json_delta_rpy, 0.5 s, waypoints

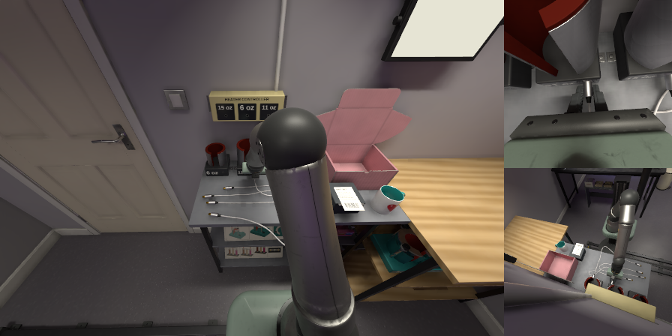R 598 127 889, 53 0 -85, 0 -100 0, 18. Base. Head -1 43. Camera 15 149 1471, 73 -1 -68, -1 -100 0

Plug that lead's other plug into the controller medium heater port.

{"arm": {"position": {"x": -3.8, "y": 0.7, "z": 10.6}, "rotation": {"roll": 0.0, "pitch": 0.0, "yaw": 0.5}, "grip": 0.27}, "base": {"forward": 0.0, "left": 0.6, "turn_left": 0.0}, "head": {"pan": -0.1, "tilt": 0.0}}
